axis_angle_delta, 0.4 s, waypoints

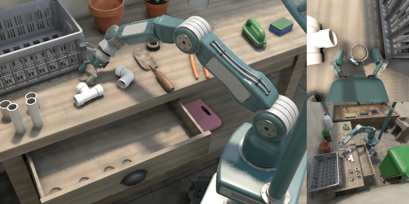R 741 9 173, 41 62 -67, 83 -55 -1, 66. Base. Camera 6 901 1181, 31 -63 -71, -89 -45 1

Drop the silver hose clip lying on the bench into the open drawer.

position: 0.1 0.0 -0.4; gripper: 3.0
base: 0.0 0.0 0.0
